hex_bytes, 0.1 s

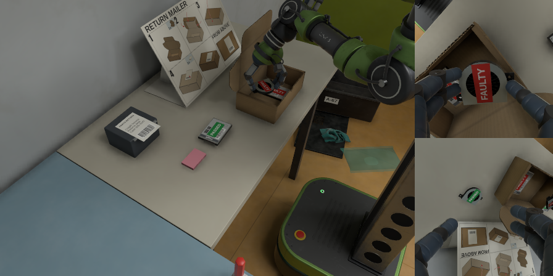R 341 546 1154, -40 88 -25, -5 -30 -95, 68, tips 0 -43 145, 12 42 147, -12 42 147. L 164 646 853, 2 100 3, -98 2 -18, 56, tips 0 37 145, 12 -36 146, -12 -37 146. Base. Camera 758, -2 72 69, 100 3 0

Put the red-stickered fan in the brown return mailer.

8008008008008008007558008008008008008008008008007E17F380C7F6818884AC3800800800800800800800800800800800800
